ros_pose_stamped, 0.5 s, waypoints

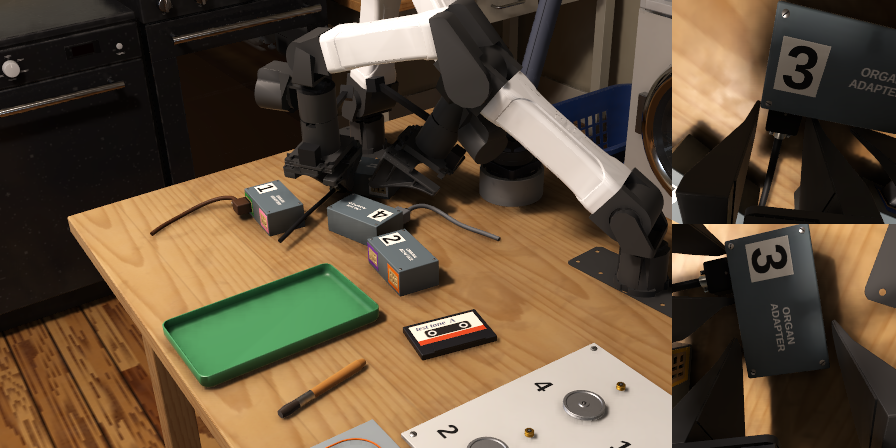R 144 -145 34, 25 -44 -86, -88 -48 -1, 75. L 209 -178 27, -8 -9 -99, -47 88 -4, 38. Camera 938 919 682, -48 -73 -49, -81 58 -7
right_pose: {position: {x: 0.1437, y: -0.1446, z: 0.0343}, orientation: {x: 0.830, y: -0.492, z: 0.229, w: 0.130}}
right_gripper: {position: 0.0748}
left_pose: {position: {x: 0.2092, y: -0.1783, z: 0.0270}, orientation: {x: 0.243, y: -0.968, z: 0.032, w: 0.048}}
left_gripper: {position: 0.0381}

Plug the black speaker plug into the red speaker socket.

right_pose: {position: {x: 0.1438, y: -0.1431, z: 0.0416}, orientation: {x: 0.831, y: -0.494, z: 0.225, w: 0.123}}
left_pose: {position: {x: 0.2103, y: -0.1785, z: 0.0334}, orientation: {x: 0.243, y: -0.968, z: 0.034, w: 0.047}}
